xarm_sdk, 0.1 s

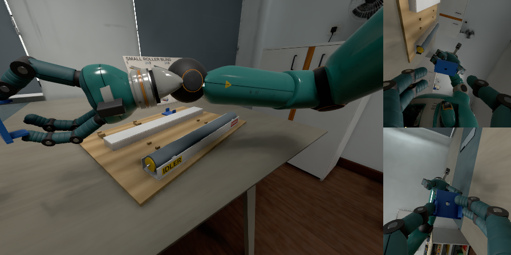R 458 -34 167, 46 88 -14, 21 -26 -94, 37, tips 0 -28 145, 12 20 145, -12 32 147. L 498 59 164, -35 -94 0, 17 -7 98, 64, tips 0 41 146, 12 -40 146, -12 -40 146. Base. Head -45 24. Camera 165 -65 227, 65 -65 -41, -71 -71 0
right.set_servo_cartesian([458.3, -33.9, 167.3, -98.2, -17.5, -25.0])
right.set_gripper_position(250)
right.move_thumb(0.0, -27.9, 145.3)
right.move_index(11.5, 20.1, 144.5)
right.move_middle(-11.5, 32.4, 147.0)
left.set_servo_cartesian([497.8, 58.6, 163.6, 90.3, 10.8, -20.2])
left.set_gripper_position(431)
left.move_thumb(0.0, 41.2, 145.5)
left.move_index(11.5, -40.0, 146.2)
left.move_middle(-11.5, -39.6, 146.2)
base.move(0.0, 0.0, 0.0)
head.move(-44.9, 24.0)

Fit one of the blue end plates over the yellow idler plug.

right.set_servo_cartesian([457.2, -32.0, 168.0, -98.0, -17.4, -24.6])
right.set_gripper_position(151)
right.move_thumb(0.0, -18.6, 143.0)
right.move_index(11.5, 19.8, 144.4)
right.move_middle(-11.5, 17.7, 143.9)
left.set_servo_cartesian([497.8, 58.7, 164.1, 90.4, 10.7, -20.2])
left.set_gripper_position(434)
left.move_thumb(0.0, 41.4, 145.5)
left.move_index(11.5, -40.4, 146.2)
left.move_middle(-11.5, -39.9, 146.2)
